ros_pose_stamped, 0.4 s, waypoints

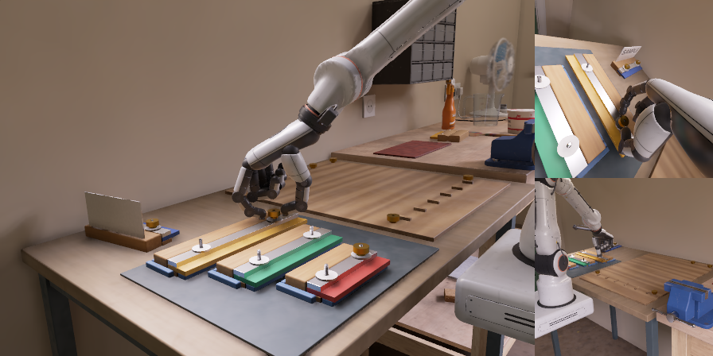R 524 248 35, -1 0 -100, 87 50 -1, 11, tips 14 44 154, 37 88 157, 9 63 98, -14 59 88, -30 57 79. Camera -37 858 317, 67 -71 -24, -73 -68 -4
pose: {position: {x: 0.5245, y: 0.2479, z: 0.0345}, orientation: {x: -0.502, y: -0.865, z: 0.001, w: 0.004}}
gripper: {position: 0.0107}
thumb: {thumb_x: 0.0138, thumb_y: 0.0435, thumb_z: 0.1541}
index: {index_x: 0.0366, index_y: 0.0876, index_z: 0.1567}
middle: {middle_x: 0.0092, middle_y: 0.0634, middle_z: 0.0983}
ring: {ring_x: -0.0136, ring_y: 0.0594, ring_z: 0.0877}
little: {little_x: -0.0302, little_y: 0.0571, little_z: 0.0790}

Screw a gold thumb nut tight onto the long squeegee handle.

pose: {position: {x: 0.5245, y: 0.2477, z: 0.0345}, orientation: {x: -0.503, y: -0.864, z: 0.002, w: 0.004}}
gripper: {position: 0.0000}
thumb: {thumb_x: 0.0145, thumb_y: 0.0571, thumb_z: 0.1520}
index: {index_x: 0.0360, index_y: 0.0749, index_z: 0.1535}
middle: {middle_x: 0.0092, middle_y: 0.0634, middle_z: 0.0976}
ring: {ring_x: -0.0137, ring_y: 0.0593, ring_z: 0.0871}
little: {little_x: -0.0298, little_y: 0.0572, little_z: 0.0792}
